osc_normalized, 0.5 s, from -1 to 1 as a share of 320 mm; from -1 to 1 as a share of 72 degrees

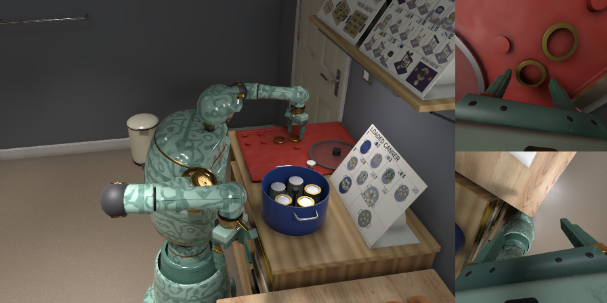R 229 -419 196, 0 0 -100, -48 -88 0, 110. L 458 547 45, -1 -1 -100, -66 75 0, 73. Base. Camera 319 -1267 1100, -9 83 -54, 99 10 -1

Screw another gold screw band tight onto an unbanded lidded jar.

[0.000, 0.000, 0.000, 0.000, 0.000, 0.000, -1.00, 0.001, 0.004, -0.027, 0.000, 0.000, -0.007, -0.34, 0.000, 0.000, 0.000]
